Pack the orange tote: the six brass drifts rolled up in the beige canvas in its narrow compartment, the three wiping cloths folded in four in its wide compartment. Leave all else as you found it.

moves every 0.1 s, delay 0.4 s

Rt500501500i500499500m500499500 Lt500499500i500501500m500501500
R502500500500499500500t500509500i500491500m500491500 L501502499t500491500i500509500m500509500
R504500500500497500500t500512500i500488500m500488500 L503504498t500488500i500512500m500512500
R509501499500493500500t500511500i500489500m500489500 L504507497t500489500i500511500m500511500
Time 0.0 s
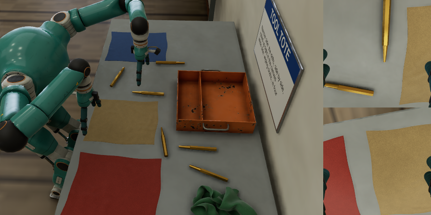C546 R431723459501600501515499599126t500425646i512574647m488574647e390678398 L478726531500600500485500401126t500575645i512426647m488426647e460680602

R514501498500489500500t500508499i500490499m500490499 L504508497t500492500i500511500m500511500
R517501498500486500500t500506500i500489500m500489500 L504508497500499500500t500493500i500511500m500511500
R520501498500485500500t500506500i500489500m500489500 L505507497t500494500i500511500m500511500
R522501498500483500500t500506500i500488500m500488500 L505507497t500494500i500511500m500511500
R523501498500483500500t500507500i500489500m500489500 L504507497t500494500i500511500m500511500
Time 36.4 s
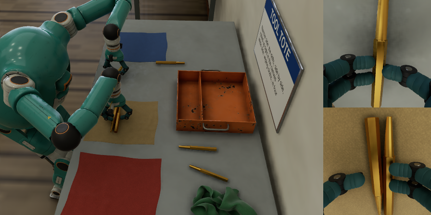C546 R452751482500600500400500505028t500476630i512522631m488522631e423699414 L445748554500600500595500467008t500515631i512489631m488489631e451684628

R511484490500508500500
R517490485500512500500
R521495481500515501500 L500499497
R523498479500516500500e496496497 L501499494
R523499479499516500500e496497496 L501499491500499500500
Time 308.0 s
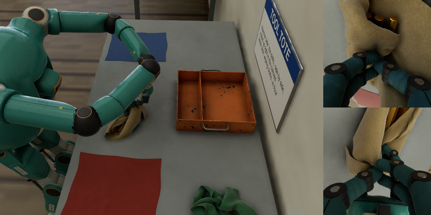C546 R473728483472593523404472497000t500498644i512506646m488507646e443678412 L464747488464585462593531482000t500504646i512496647m488496647e444690573

hold
hold
hold
hold
hold
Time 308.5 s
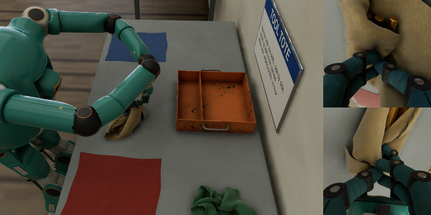C546 R473728483472593523404471497000t500498644i512506646m488507646e443678412 L464747488465585462593531482000t500504646i512496647m488496647e444690573

hold
hold
hold
hold
hold
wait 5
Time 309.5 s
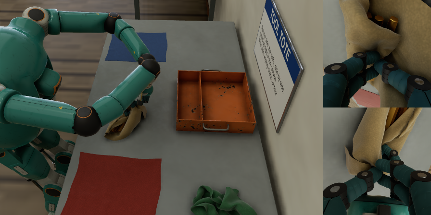C546 R473728483472593523404471497000t500498644i512506646m488507646e443678412 L464747488465585462593531482000t500504646i512496647m488496647e444690573

hold
hold
hold
hold
hold
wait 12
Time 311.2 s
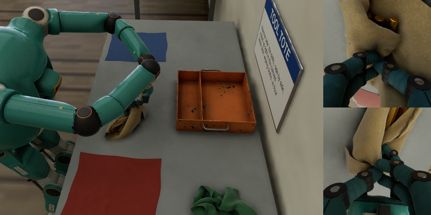C546 R473728483472593523404472497000t500498644i512506646m488507646e443678412 L464747488465585462593531482000t500504646i512496647m488496647e444690573

hold
hold
hold
hold
hold
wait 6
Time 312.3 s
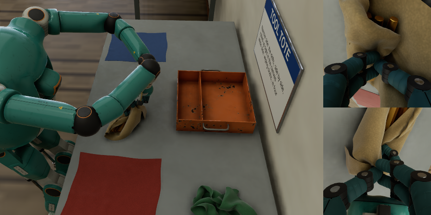C546 R473728483472593523404472497000t500498644i512506646m488507646e443678412 L464747488465585462593531482000t500504646i512496647m488496647e444690573

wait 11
R502500499 L501501500500500501500
R504500499500500499500
R505500499
R505499499500500499500 L501501501
R505499499500501499500 L501502501501500501500
R505499499
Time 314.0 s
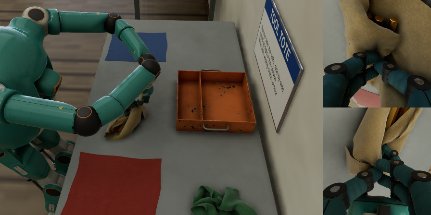C546 R473728483472593523404472497000t500498644i512506646m488507646e443678412 L464748488464585462593531482000t500504646i512496647m488496647e444690572

R505499499500500499500 L501502500501501501500
R505499499500500498500 L500502501
R505499499 L500502501
R505499499 L500503501500500501500
R505499499500500499500
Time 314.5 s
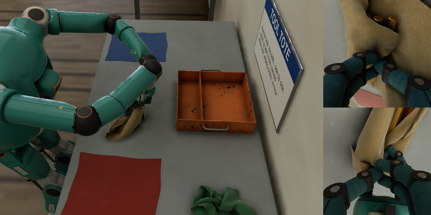C546 R476729482473594523404473498000t500498644i512506646m488507646e443678412 L465748489463585463593532482000t500504646i512496647m488496647e444690572

R506499499
R506499499500501499500 L500503501501501501500
R505499499500501499500
Re500495500
R502498500
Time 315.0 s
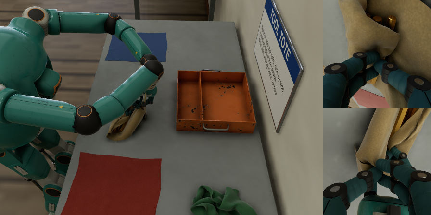C546 R478729482475594523403475498000t500498644i512506646m488507646e443677413 L465747489462585463592533481000t500504646i512496647m488496647e444690571

hold
hold
hold
hold
hold
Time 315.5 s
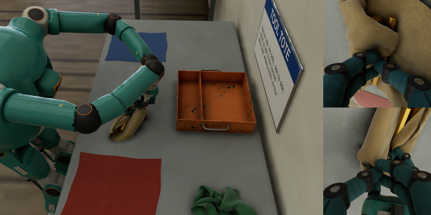C546 R479729482477594523403476499000t500498644i512506646m488507646e443676413 L465747489461585464592534481000t500504646i512496647m488496647e445690571

hold
hold
hold
hold
hold
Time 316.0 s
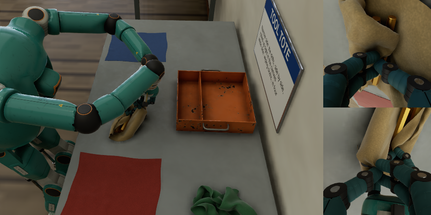C546 R479729482477594523403476499000t500498644i512506646m488507646e443676413 L465747489461585464592534481000t500504646i512496647m488496647e445690571

hold
hold
hold
hold
hold
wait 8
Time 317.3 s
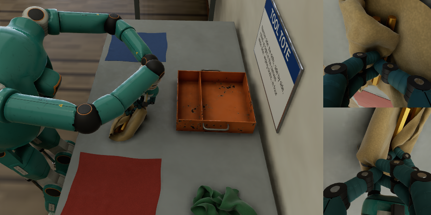C546 R479729482477594523403476499000t500498644i512506646m488507646e443676413 L465747489461585464592534481000t500504646i512496647m488496647e445690571

hold
hold
hold
hold
hold
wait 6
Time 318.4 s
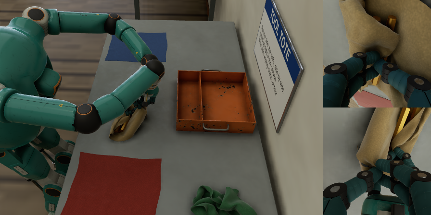C546 R479729482477594523403476499000t500498644i512506646m488507646e443676413 L465747489461585464592534481000t500504646i512496647m488496647e445690571

hold
hold
hold
hold
hold
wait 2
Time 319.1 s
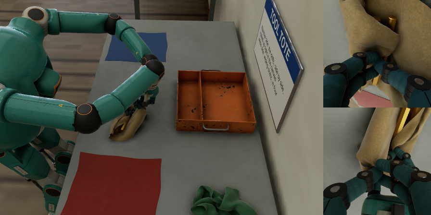C546 R479729482477594523403476499000t500498644i512506646m488507646e443676413 L465747489461585464592534481000t500504646i512496647m488496647e445690571

hold
hold
hold
hold
hold
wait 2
